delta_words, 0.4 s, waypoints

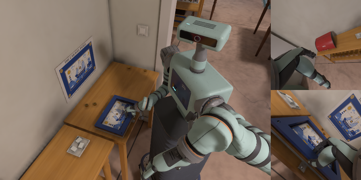R -38 1050 825, -8 100 5, -92 -9 37, 23, tips 12 21 104, 17 56 106, 3 56 106. L 69 517 218, 0 100 0, 95 0 31, 81, tips 13 10 103, 18 -89 104, 3 -90 105. Base. Camera 1092, 0 70 72, 100 0 0

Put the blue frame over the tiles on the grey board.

R down 7 tipnear 1 tipright 2 close 15t502518495i500487496m500491497 L left 1 away 1 tipaway 0 B500501500
